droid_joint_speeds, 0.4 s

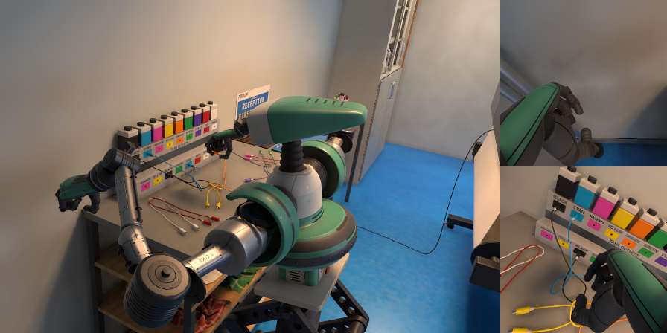R joints 41 97 -21 123 91 -51 36, 485 -302 170, 9 26 -96, 99 4 10, 12, tips 17 28 107, 17 66 108, 6 43 75, -10 41 66, -22 39 60. L joints 114 89 -82 128 67 -77 67, 489 340 224, 24 -12 -96, -89 -41 -17, 13, tips 17 -27 107, 17 -67 108, 6 -44 74, -10 -40 66, -21 -39 60. Torso joints 208. Base. Camera -269 937 756, 40 -83 -39, -88 -47 9

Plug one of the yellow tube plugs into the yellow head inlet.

[0.07, -0.90, -0.11, -0.57, 0.46, -0.66, -1.54, 0.87, 0.000, 0.000, 0.000, 0.000, 0.000, 0.000, 0.000, 0.000, 0.000, 0.000, 0.000, 0.000, 0.000, 0.000, 0.000, 0.00, 0.01, 0.00, 0.00, 0.00, 0.00, 0.00, 0.86, 0.000, 0.000, 0.000, 0.000, 0.000, 0.000, 0.000, 0.000, 0.000, 0.000, 0.000, 0.000, 0.000, 0.000, 0.000, 0.000, 0.000, 0.000, 0.000]
